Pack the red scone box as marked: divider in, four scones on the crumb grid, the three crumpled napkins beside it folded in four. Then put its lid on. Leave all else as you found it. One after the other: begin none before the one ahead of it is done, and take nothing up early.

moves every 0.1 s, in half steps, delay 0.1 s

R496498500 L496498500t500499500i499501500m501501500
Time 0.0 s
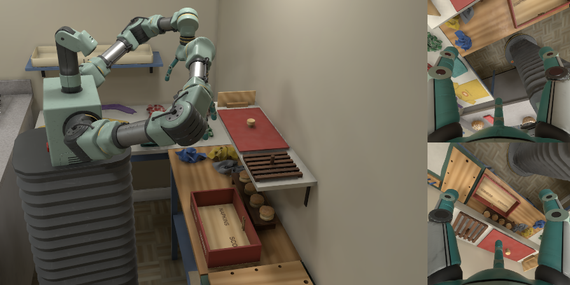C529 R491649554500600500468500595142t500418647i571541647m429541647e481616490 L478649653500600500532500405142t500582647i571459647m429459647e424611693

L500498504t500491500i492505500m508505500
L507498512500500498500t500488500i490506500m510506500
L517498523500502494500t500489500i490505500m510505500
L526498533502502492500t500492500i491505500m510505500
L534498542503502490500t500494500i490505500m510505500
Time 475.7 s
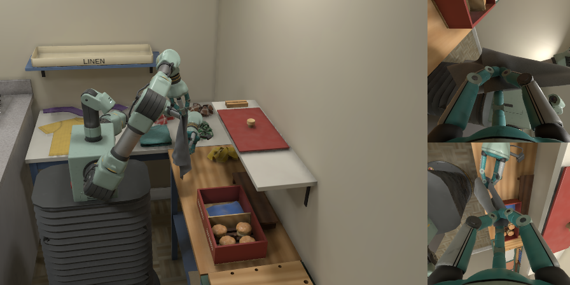C529 R474685653525596511590481462000t500496647i508502648m494506648e449644578 L478737662490517402548415480000t500507648i506499648m492495649e424721755

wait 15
R500500494500494500500 L494494504504498500500
R500504492502488500500 L489492515510496497500
R499510490504480502500 L484486527516492497500
R499514488508474502500 L478484535522488497500e453458521
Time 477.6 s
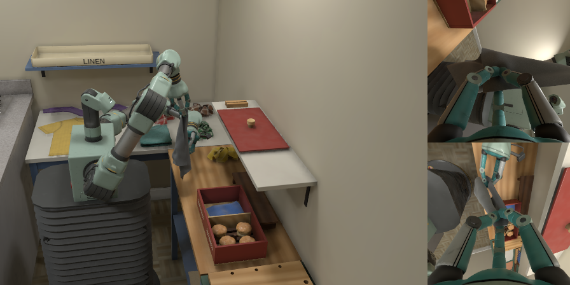C529 R475685652524596512592481465000t500496647i508502648m494506648e451645576 L478737663491520402548415478000t500507648i506499648m492494649e421719756

R501518486508468502500 L476480543526484497500
R501520486510464501500 L473478550530484496500
R501522488510462501500 L473474552532484496500
R499524490510462501500 L475474554532484496500
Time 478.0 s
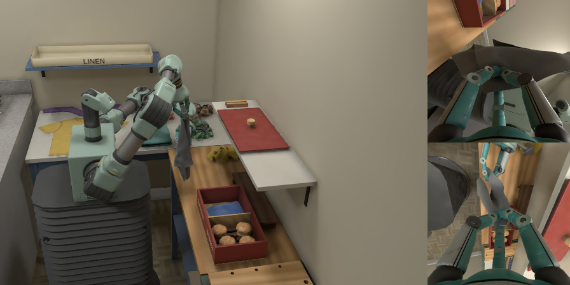C529 R475689651520596521597483482000t500496647i508502648m494506648e457649569 L474734671501535406549418470000t500507648i506499648m492494649e410711760

R500526492510462499500 L477474553534486498500
R500526494510464499500 L479474553534488500500
R500528496512464497500 L479472553534490502500
R500528496512464497500 L481470553534492504500
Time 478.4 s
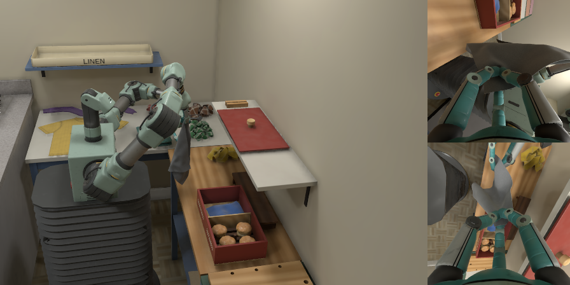C529 R475693650515594530599484503000t500496647i508502648m494506648e464654563 L471731681509552415551424458000t500507648i506499648m492494649e402705762

R498528498514462495500 L483470553536492504500
R498528498514462495500 L483468551536492504500e484456493
R498530500514462495500 L483468547536490504500e485454491
R498530500514464495500 L484468543536490504500
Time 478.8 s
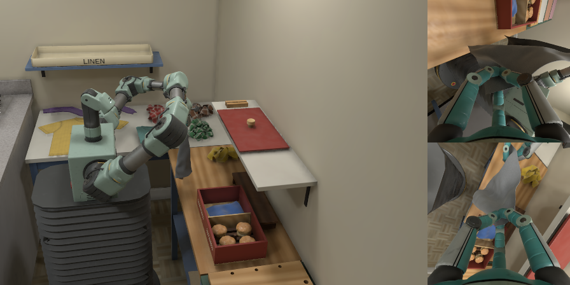C529 R475699651509591540595480524000t500496647i508502648m494506648e470662558 L468726691511569428554435447000t500507648i506499648m492494649e398698761

R498530500514464493500 L484468537536492504500
R498530502514464491500 L486468531536492504500
R498530504515466489500 L486468527536492504500
R496530506515466489500 L487468525536492504500
